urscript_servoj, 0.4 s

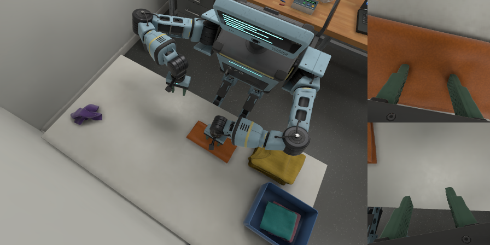R joints 140 62 -101 134 -78 88 -124, 368 -248 965, 1 1 -100, 26 -97 0, 50. L joints 119 17 -105 100 88 -76 81, 456 28 820, -1 0 -100, -4 -100 0, 59. Torso joints 382. Base. Camera 868 85 1898, -35 -21 -91, -53 85 1
servoj([2.4358, 1.0775, -1.7572, 2.3442, -1.3585, 1.5422, -2.1566]) # right
rq_move(139) # right
servoj([2.0738, 0.2898, -1.8256, 1.7462, 1.5334, -1.3233, 1.4181]) # left
rq_move(119) # left
set_torso([0.382])
set_base([0.000, 0.000, 0.0000])

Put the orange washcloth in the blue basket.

servoj([2.4354, 1.0770, -1.7573, 2.3425, -1.3585, 1.5422, -2.1581]) # right
servoj([2.0640, 0.2875, -1.8308, 1.7403, 1.5233, -1.3164, 1.4171]) # left
